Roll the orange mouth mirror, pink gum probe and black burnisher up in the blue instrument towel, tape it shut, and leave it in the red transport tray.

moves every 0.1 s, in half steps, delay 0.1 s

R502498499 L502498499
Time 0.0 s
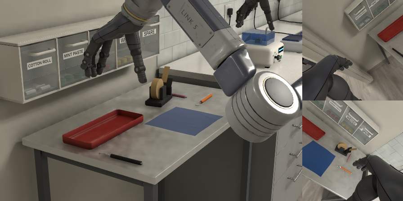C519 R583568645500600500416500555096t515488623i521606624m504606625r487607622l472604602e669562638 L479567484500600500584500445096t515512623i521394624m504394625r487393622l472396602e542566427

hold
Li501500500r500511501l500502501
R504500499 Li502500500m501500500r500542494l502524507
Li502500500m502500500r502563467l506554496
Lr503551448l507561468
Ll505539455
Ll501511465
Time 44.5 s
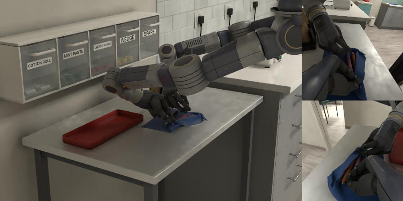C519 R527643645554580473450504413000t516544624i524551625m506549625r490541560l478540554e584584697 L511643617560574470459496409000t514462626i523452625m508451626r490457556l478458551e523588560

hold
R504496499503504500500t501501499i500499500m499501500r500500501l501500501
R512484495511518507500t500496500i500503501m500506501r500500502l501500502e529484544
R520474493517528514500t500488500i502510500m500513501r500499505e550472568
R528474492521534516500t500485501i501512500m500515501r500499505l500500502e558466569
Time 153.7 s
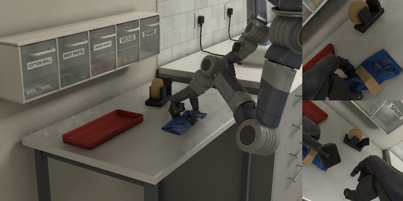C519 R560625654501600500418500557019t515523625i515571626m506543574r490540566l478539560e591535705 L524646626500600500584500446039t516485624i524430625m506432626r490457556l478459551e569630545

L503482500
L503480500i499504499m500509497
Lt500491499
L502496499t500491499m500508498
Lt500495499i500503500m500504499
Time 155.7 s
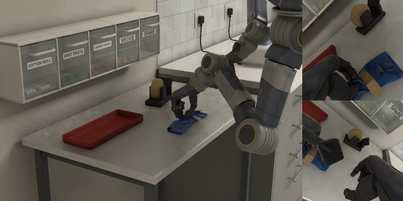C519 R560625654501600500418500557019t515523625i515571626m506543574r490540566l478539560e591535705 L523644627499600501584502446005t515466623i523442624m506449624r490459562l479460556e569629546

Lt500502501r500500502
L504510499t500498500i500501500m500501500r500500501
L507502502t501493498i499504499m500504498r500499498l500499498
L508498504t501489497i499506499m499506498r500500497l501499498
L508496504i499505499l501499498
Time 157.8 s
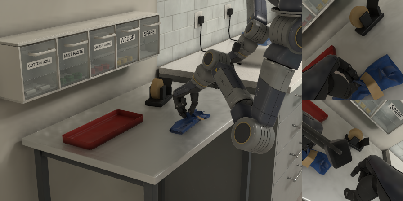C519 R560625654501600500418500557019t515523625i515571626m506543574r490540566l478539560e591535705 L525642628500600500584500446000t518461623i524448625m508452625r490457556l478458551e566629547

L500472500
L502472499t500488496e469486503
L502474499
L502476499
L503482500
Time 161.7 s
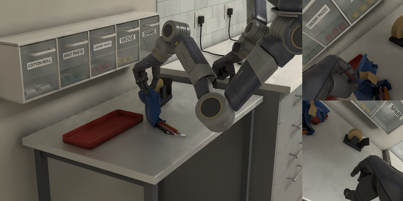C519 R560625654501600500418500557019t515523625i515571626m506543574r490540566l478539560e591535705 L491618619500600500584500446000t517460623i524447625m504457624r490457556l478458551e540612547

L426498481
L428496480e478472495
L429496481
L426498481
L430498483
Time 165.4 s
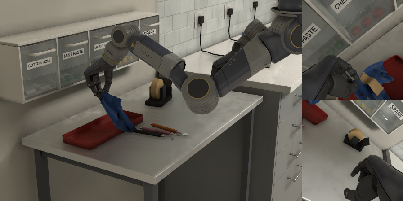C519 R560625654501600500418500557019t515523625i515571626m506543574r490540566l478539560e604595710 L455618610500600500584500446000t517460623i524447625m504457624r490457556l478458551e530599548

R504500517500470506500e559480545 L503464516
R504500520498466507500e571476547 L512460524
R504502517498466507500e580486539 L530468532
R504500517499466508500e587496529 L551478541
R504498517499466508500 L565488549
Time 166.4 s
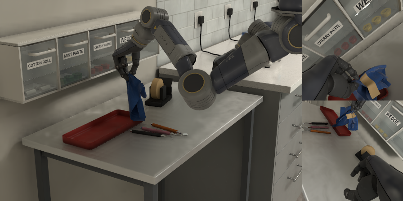C519 R560625663489599495401489499019t515523625i515571626m506543574r490540566l478539560e643587724 L478608630500600500585500447000t517460623i524447625m504457624r490457556l478458551e528598555

R503500516498466507500 L580498532
R503500516499466508500 L582498525
R503500516499466508500 L584500518e506510513
R503500516498466507500 L584502515e505510512
R501500517498466507500 L584502513
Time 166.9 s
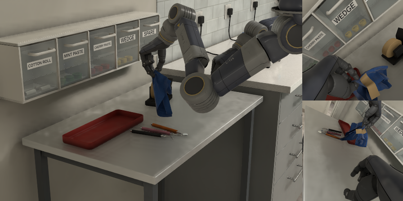C519 R561626668485598490407483467019t515523625i515571626m506543574r490540566l478539560e655572727 L500608638499600500585500447000t517460623i524447625m504457624r490457556l478458551e530602559

R498500520499468508500e504462502 L584502513
R498500520499468508500e516526494 L581504512
R501500517498466507500e519556492 L573508512
R504498515498464507500 L560512509
R502500514499464508500 L546516505
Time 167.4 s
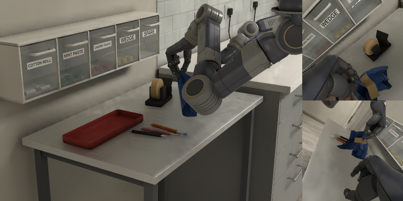C519 R560626674483597484423477441019t515523625i515571626m506543574r490540566l478539560e658568727 L521609641499600500584500446000t517460623i524447625m504457624r490457556l478458551e532605565

R501500510500470506500 L531516503
L514508501
hold
hold
hold
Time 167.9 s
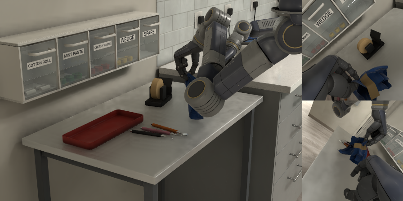C519 R560626676483597481434474429019t515523625i515571626m506543574r490540566l478539560e659577725 L527612643500600500584500447000t517460623i524447625m504457624r490457556l478458551e534607567

R502498499 L500500497
hold
hold
hold
hold
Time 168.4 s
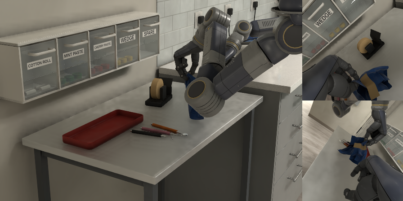C519 R560626676483597481434474429019t515523625i515571626m506543574r490540566l478539560e659577725 L527612642500600500584500446000t517460623i524447625m504457624r490457556l478458551e534607567

hold
hold
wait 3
R502502499500498503500t500506500i500494500 L497512487
R504504499498494504500 L493524477
R504504499497494503500t499506500i500493500 L497530481
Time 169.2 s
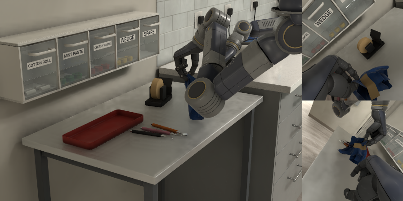C519 R560626676482596480435473429018t515524625i515570626m506543574r490540566l478539560e659577725 L526613642500600500584500446000t517460623i524447625m504457624r490457556l478458551e535608566

R503504500498494501500t500505500i501493500 L505532493
R503506500498494501500t500505500i501493500 L512532511
R503506500497496503500t500505500i501493500 L518530524
R504506502497496503500t500505500 L522530529e504504515
R506506500498494501500t500503499i500496499 L520530527
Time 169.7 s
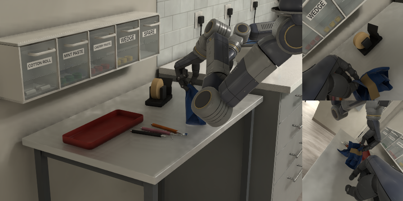C519 R561628676481595477439470426003t515533625i516559626m506543574r490540566l478539560e659582724 L528622642500600500584500446000t517460623i524447625m504457624r490457556l478458551e540613563

R504504499498494501500t500508497i501492497m500500498r500500498l501500498 L518530524
R503504500497494503500t500502500i500500499m500500501r499500500l501500500 L517532520
R503506500497494503500i500502501m500500501 L505530503
R504506499r500500501 L495526488
R503504500500496503500 L489524481
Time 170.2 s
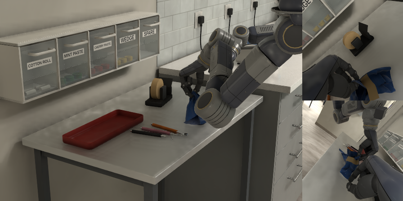C519 R562630677481594473444467424000t515538624i516555625m506543574r490540566l479539559e660585723 L532631648500600500584500446000t517460623i524447625m504457624r490457556l478458551e542616565

R503504500498494501500 L489522478
R502502499498496501500 L493514485
hold
L502498499
hold
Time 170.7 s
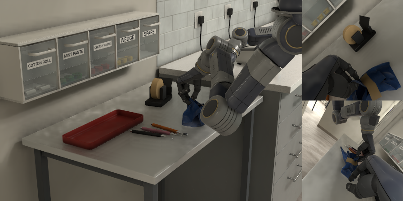C519 R562631677480594472447465423000t515537625i516556626m506543574r490540566l479539560e660587722 L529635645500600500584500446000t517460623i524447625m504457624r490457556l478458551e546619560

hold
hold
L499500496
R502500496
hold
R500498497 L502498496
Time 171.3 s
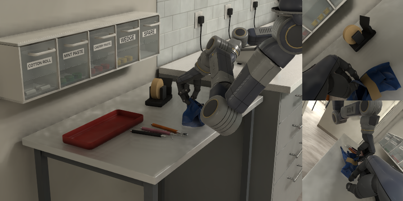C519 R562631677480594472447466423000t515537625i516556626m506543574r490540566l479539560e660587722 L529635645500600500584500446000t517460623i524447625m504457624r490457556l478458551e546619560

hold
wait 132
Rt508503500i499510501m500500503
Rt533517493i499539500m499506524r500499512l500500502
Rt546533479i504568487m497543550r497516541l498503523
Rt539546464i506571472m494596532r492563551l489530543
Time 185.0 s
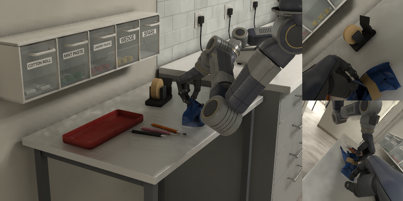C519 R562631677480594472447466423000t527541624i515570627m507543582r490540569l479539560e659587722 L529635644500600500584500446000t517460623i524447625m504457624r490457556l478458551e546619559

Rt510550457i510545475m498600502r493597523l482575528
Rt494537468i508518485m503566478r495587490l483578502
Rt495517483i505506494m504515491r500538485l490544489
Rt496504497i499496504m502497502r501508493l499511493
Rt499488509i492469522m500469517r501484510l500497502
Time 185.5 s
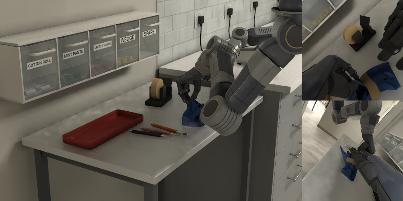C519 R562631677480594472447466423027t559602575i526639601m503649607r482639604l461616592e659587722 L529635644500600500584500446000t517460623i524447625m504457624r490457556l478458551e546619559

Rt491475514i490435528m500420507r503438512l503474512
Rt480462510i494424518m502407473r506408482l512435500
Rt468456497i499442504m502433454r506424456l515429471
Rt473466492i501472497r504465453l510454457
Rt485482493i500491498m501495486l506486470
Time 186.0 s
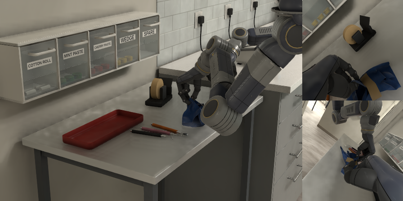C519 R562631677480594472447466423000t538566587i516562628m505548593r489546593l472552593e659587722 L529635644500600500584500446000t517460623i524447625m504457624r490457556l478458551e546619559

Rt493495496i500496499m501498493r501499492l503500488
Rt498498499i500496499m500500495r500501495l501500496
Rt498498499i500496499m500500496
hold
Rt499499500
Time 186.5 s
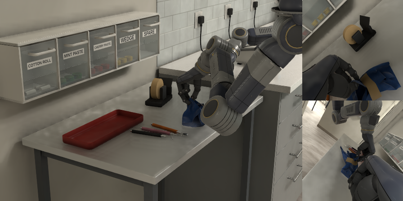C519 R562631677480594472447466423000t522546580i517549625m506544575r490540566l478538560e659587722 L529635644500600500584500446000t517460623i524447625m504457624r490457556l478458551e546619559

R498500491e493496504
R480508467497500503500e477506504
R462516443494500505500e459522501
R454518434493500504500e449530499
R454518434493500504500e448530494
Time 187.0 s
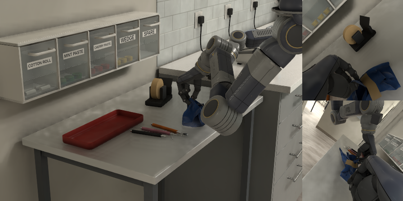C519 R558633671479593469448463423000t521545580i517548625m506543574r490540566l478538560e655589722 L529635644500600500584500446000t517460623i524447625m504457624r490457556l478458551e546619559

R456520432492502506500e450532490
R460522437494502505500
R470526455497500503500
R481530471
R490532482
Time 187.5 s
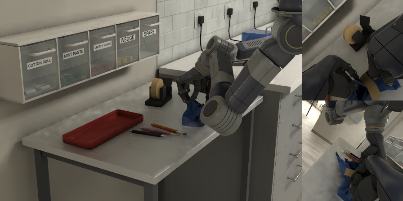C519 R546639654476590464449457426000t521545580i517548625m506543574r490540566l478538560e641597720 L529635644500600500584500446000t517460623i524447625m504457624r490457556l478458551e546619559

R497528490
R499526496
R502522499e499510493
R502512499e499502498
hold
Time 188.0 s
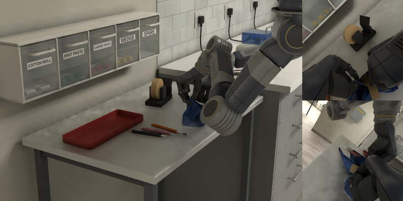C519 R544647652476590464449456426000t521545580i517548625m506543574r490540566l478538560e640602717 L529635644500600500584500446000t517460623i524447625m504457624r490457556l478458551e546619559

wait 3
R502502499
R502506499
L496496495
L494492492
Ri500499500 L492490491
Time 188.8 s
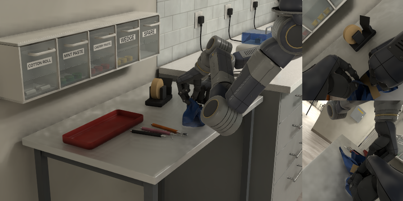C519 R544648652475590464449456426000t521545580i517548625m506543574r490540566l478538560e640602717 L529635644500600500584500446000t517460623i524447625m504457624r490457556l478458551e546619559

L495492491
L495492491
L492490491
L492490491
L492492491e492492494
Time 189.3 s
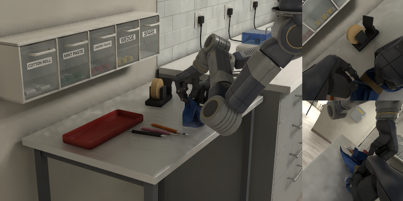C519 R544647652475590464449456426000t521545580i517548625m506543574r490540566l478538560e640602717 L527633642500600500584500446000t517460623i524447625m504457624r490457556l478458551e545618558

L495494494
hold
L502498499
hold
hold
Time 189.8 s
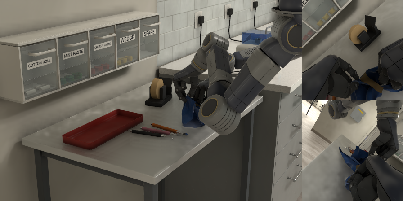C519 R544647652475590464449456426000t521545580i517548625m506543574r490540566l478538560e640602717 L526632641500600500584500446000t517460623i524447625m504457624r490457556l478458551e544617557

R502506499 L500496497
R502508499 L497494497
L495494497
L495494494
L495494494
L496494495
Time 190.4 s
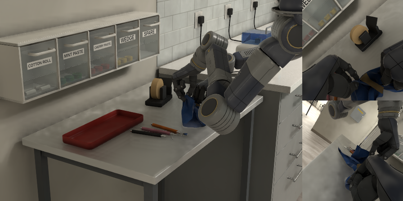C519 R544648652475590464449456426000t521545580i517548625m506543574r490540566l478538560e640602717 L525631640500600500584500446000t517460623i524447625m504457624r490457556l478458551e544617557

L495494497
L495492497
hold
L500498497
hold
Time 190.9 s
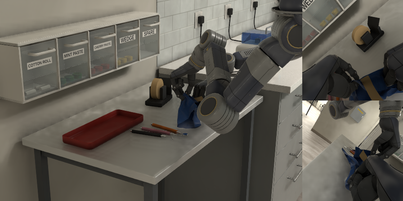C519 R544648652475590464449456426000t521545580i517548625m506543574r490540566l478538560e640602717 L524629640500600500584500446000t517460623i524447625m504457624r490457556l478458551e543616557

hold
hold
hold
hold
L501500502
hold
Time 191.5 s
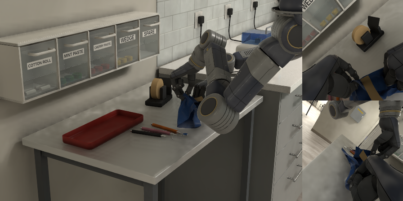C519 R544648652475590464449456426000t521545580i517548625m506543574r490540566l478538560e640602717 L524629640500600500584500446000t517460623i524447625m504457624r490457556l478458551e543616557

hold
hold
hold
R506492500
R513478502 L500496497
R516470507 L506474498
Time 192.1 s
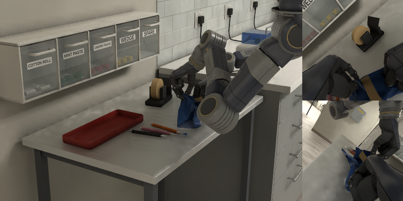C519 R545646653476590464449457426000t521545580i517547624m506543574r490540566l478538560e640602717 L523630640500600500584500446000t517460623i524447625m504457624r490457556l478458551e543616557

R521468516 L510450497
R531468531e537480510 L513442497
R539470543e546480508 L514442498
R539472549502500499500e545478507 L520442496
R536472548505500496500e537470510 L526442491
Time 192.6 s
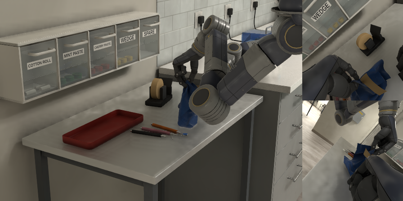C519 R553638661475590464449457426000t521545580i517547624m506543574r490540566l478538560e649597719 L526616640500600500584500446000t517460623i524447625m504457624r490457556l478458551e537611562

R529470546517502489500e516440525 L532444488
R522468544526504481500e495412538 L537444487e468454524
R516466541530504477500 L538444489e441414505
R515468537530504480500 L535450489e437392493
R511480522518502487500 L522470489e462428493
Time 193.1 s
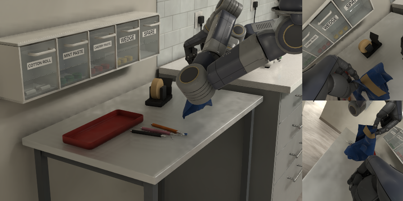C519 R560630675488598484442480421000t521545580i517547624m506543574r490540566l478538560e652578726 L535601637499600500584501446000t517460623i524447625m504457624r490457556l478458551e528598568

R505492506
hold
hold
hold
hold
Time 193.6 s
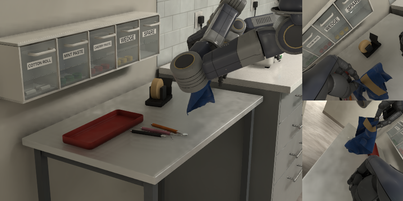C519 R561628677492599489441486421000t521545580i517547624m506543574r490540566l478538560e651571728 L537599637500600500584500447000t517460623i524447625m504457624r490457556l478458551e523588567

hold
hold
hold
hold
hold
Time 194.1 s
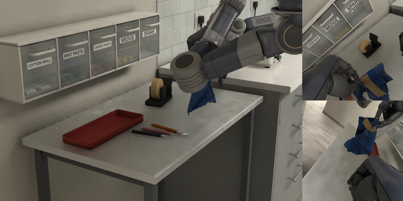C519 R561628677492599489441486421000t521545580i517547624m506543574r490540566l478538560e651571728 L537599637500600500584500446000t517460623i524447625m504457624r490457556l478458551e523588567

hold
hold
hold
hold
hold
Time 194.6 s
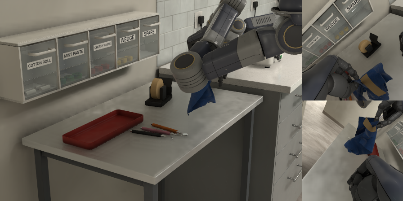C519 R561628677492599489441486421000t521545580i517547624m506543574r490540566l478538560e651571728 L537599637500600500584500446000t517460623i524447625m504457624r490457556l478458551e523588567

hold
hold
hold
hold
hold
hold
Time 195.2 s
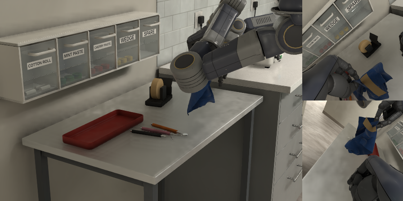C519 R561628677492599489441486421000t521545580i517547624m506543574r490540566l478538560e651571728 L537599637500600500584500446000t517460623i524447625m504457624r490457556l478458551e523588567

hold
hold
hold
hold
L514510473508490509500e495492473
L527524448516478518500e487472453
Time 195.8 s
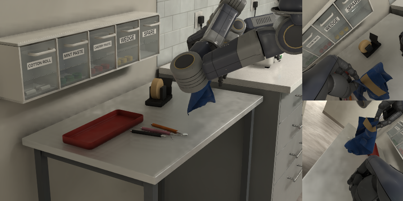C519 R561628677492599489441486421000t521545580i517547624m506543574r490540566l478538560e651571728 L537599637500600500584500446000t517460623i524447625m504457624r490457556l478458551e523588567

L532530442518474521500e481446459
L532530452516476518500e477414488
L527532488508484509500e480416522
L521536524500494500500e490438547
L519536541496498495500e497456555
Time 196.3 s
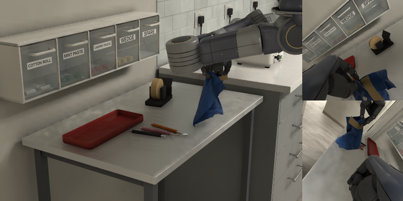C519 R561628676492599489441486421000t521545580i517547624m506543574r490540566l478538560e651571728 L544606627483598511591520465000t517459623i524447625m504457624r490457556l478458551e518573562

L518534543496500493500e504480549
L505534540495502491500e502502524
L489536533494504490500e500508500
L471536525491508486500e497510471
L459534519490510482500e497510456
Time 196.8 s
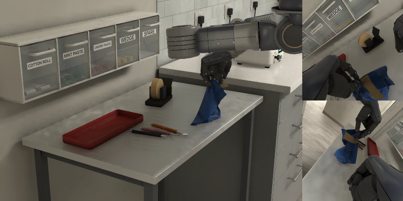C519 R561629677492599489441486421000t521545580i517547624m506543574r490540566l478538560e651571728 L546617638490599506592512464000t517459623i524447625m504457624r490457556l478458551e518568572

L453534516490510482500e497506456
L453532516490508482500e498506467
L453532516489508481500e502508480
L453532516488508479500e501510486
L453532516488508479500e502510496
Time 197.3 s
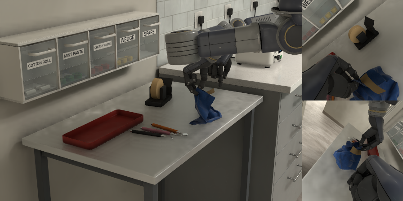C519 R561628677492599489441486421000t521545580i517547624m506543574r490540566l478538560e651571728 L534627643507600495589491456000t517459623i524447625m504457624r490457556l478458551e518570563

L455532518489506481500e502514506
L456530519490506479500e502512512
L457528518490506479500
L459524516490506479500
L462524517488506479500
